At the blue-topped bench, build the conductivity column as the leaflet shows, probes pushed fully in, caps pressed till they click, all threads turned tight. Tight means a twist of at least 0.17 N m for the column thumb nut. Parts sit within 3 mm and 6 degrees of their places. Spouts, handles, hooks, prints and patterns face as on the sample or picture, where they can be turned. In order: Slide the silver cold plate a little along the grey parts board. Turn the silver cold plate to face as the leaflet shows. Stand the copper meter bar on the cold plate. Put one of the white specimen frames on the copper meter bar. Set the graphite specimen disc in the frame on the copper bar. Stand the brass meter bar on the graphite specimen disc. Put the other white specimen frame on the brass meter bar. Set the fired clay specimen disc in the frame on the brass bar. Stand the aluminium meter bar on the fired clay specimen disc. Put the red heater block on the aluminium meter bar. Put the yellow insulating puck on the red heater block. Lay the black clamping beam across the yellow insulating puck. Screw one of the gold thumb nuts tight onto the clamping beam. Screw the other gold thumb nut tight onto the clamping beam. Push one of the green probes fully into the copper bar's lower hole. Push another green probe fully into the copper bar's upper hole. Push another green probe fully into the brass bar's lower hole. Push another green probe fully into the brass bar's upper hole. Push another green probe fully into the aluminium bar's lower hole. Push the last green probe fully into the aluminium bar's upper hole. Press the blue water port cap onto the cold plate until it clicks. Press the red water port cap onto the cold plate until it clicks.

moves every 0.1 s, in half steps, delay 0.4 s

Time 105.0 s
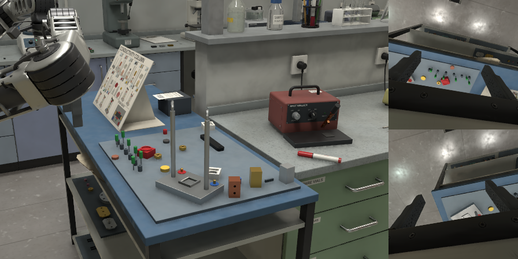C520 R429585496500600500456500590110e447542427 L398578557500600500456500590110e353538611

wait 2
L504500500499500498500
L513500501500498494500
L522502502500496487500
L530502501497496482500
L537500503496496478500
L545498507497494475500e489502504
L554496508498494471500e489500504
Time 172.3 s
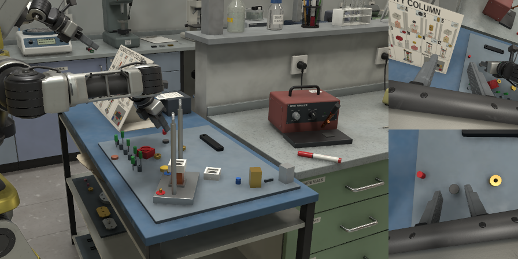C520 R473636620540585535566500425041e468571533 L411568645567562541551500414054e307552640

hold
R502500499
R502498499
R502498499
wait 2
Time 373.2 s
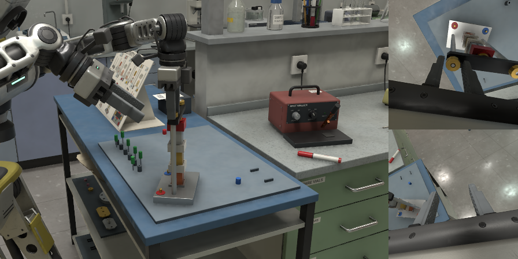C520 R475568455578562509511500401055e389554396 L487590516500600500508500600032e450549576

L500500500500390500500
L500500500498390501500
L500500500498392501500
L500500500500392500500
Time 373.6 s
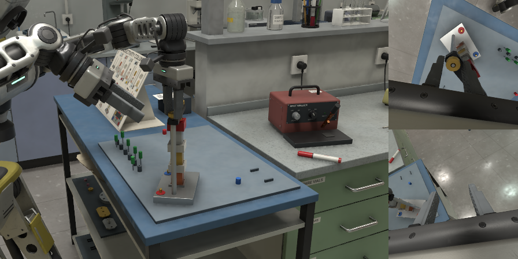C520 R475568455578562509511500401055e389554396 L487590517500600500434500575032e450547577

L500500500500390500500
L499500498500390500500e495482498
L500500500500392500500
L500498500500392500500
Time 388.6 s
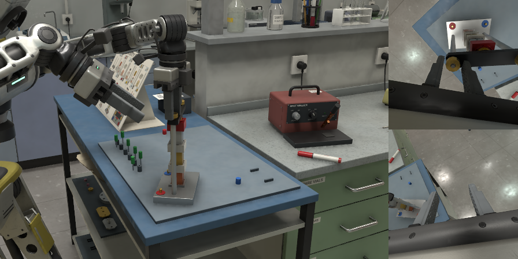C520 R475568455578562509511500401055e389554396 L487590516500600500530500595032e450550576

L500500500500392500500
L500500500498392501500
L500500500500392500500e496486501
L500500500500390500500
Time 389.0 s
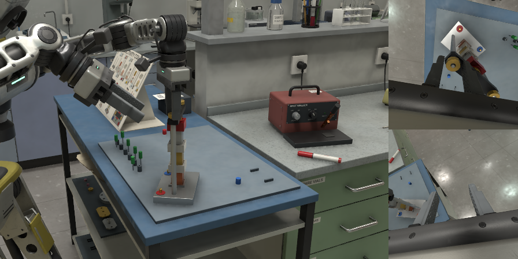C520 R475568455578562509511500401055e389554396 L487590516500600500452500588032e450548577

L499500498500390500500
L500500500500392500500
L500500500500392500500
L500500500500392500500
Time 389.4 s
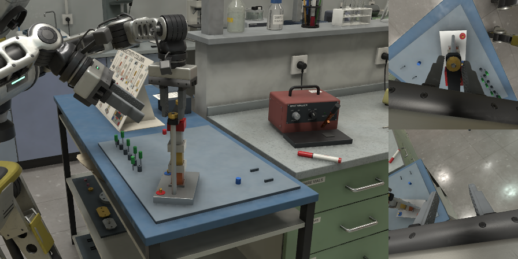C520 R475568455578562509511500401055e389554396 L487590517499600500404500527032e450546577

L500500500500392500500
L500500500500390500500
L500500500500390500500e493482498
L500500500500392500500
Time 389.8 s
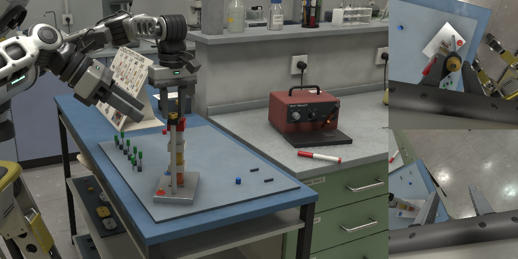C520 R475568455578562509511500401055e389554396 L487590516500600500414500449032e449544577

L500498500500392500500
L500500500500392500500
L500500500500392500500
L500500500500392500500
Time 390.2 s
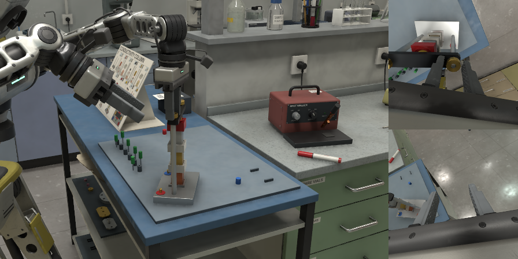C520 R475568455578562509511500401055e389554396 L487590516500600500478500403032e448542577

L500500500500390500500
L500500500500390500500
L500500500500392500500
L500500500500400500500
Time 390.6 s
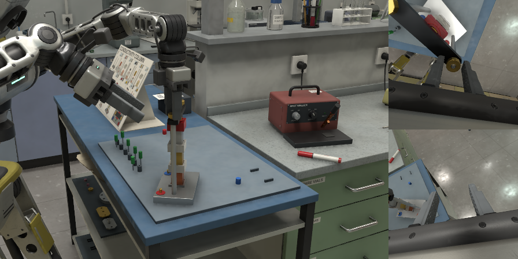C520 R475568455578562509511500401055e389554396 L487590516500600500554500416032e447539576

L500500500500436500500
L500502500500476500500
hold
hold
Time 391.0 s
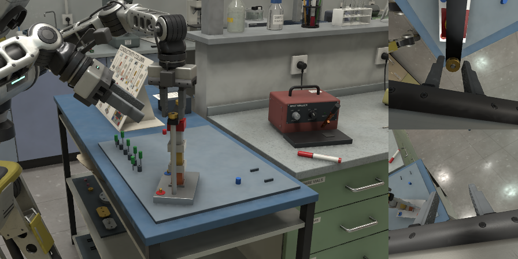C520 R475568455578562509511500401055e389554396 L487590516500600500598500481032e446536575

L500500500500500500467
hold
hold
hold
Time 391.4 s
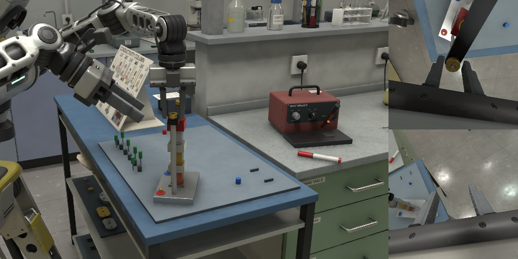C520 R475568455578562509511500401055e389554396 L487591516500600500599500510032e445535575

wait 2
L501500502500546500500
L501500502500590500500
L501500502500606500500
L501500502500608500500
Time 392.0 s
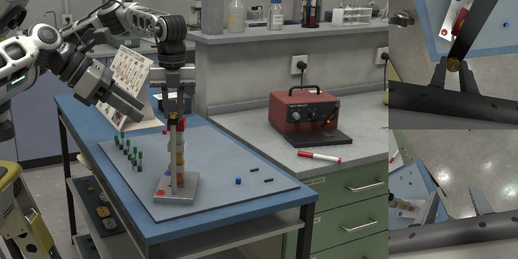C520 R475568455578562509511500401055e389554396 L487591516500600500599500510022e445535575

L501500502500610500500
L501500502500608500500
L501500502500608500500e503506501
L501498502500610500500
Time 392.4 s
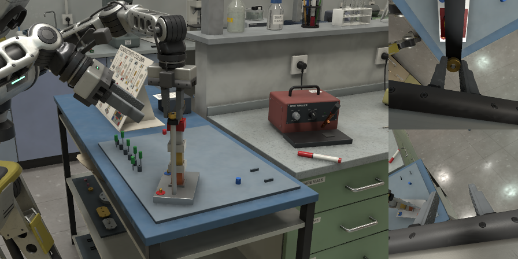C520 R475568455578562509511500401055e389554396 L487591516500600500591500459022e446537576

L501498502500610500500
L501498502500608500500
L501498502500608500500
L501498502500608500500
